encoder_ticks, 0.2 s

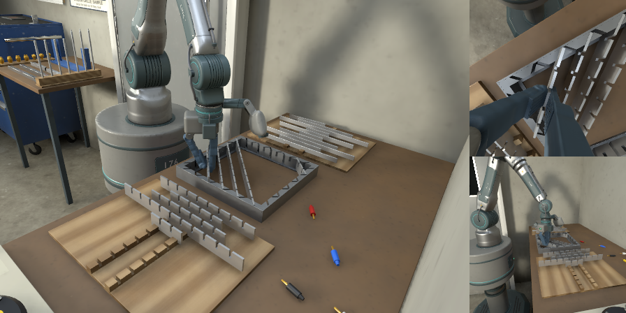R joints 12 18 129 2 33 27, 424 -81 854, 0 1 -100, 65 76 1, 3. Torso joints 96. Base. Camera 954 -575 1273, -59 66 -47, 72 69 6
2186,2252,3517,2066,2421,2356,3,96,0,0,2048

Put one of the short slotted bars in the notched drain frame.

2187,2258,3519,2066,2413,2355,0,96,0,0,2048
